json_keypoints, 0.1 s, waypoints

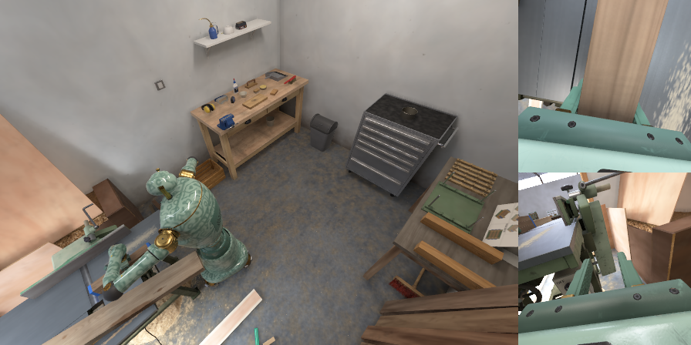R 429 -248 769, 85 53 -6, 53 -85 -2, 42. L 485 291 833, 21 21 -95, 69 -72 -1, 55. Base. Camera -526 711 2236, 7 -65 -75, -100 -1 -8
{"right": {"points": [327.1, -311.1, 776.5, 412.5, -221.5, 769.4, 445.3, -274.5, 768.2]}, "left": {"points": [460.3, 265.8, 948.0, 511.4, 264.4, 833.1, 459.4, 318.3, 833.8]}, "base": [0.0, 0.0, 0.000]}

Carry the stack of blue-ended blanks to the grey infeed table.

{"right": {"points": [299.5, -279.5, 715.8, 375.1, -181.3, 712.6, 413.3, -230.5, 711.8]}, "left": {"points": [459.1, 265.8, 938.1, 507.1, 267.1, 823.4, 462.6, 314.2, 823.7]}, "base": [-0.3, -0.5, 0.001]}
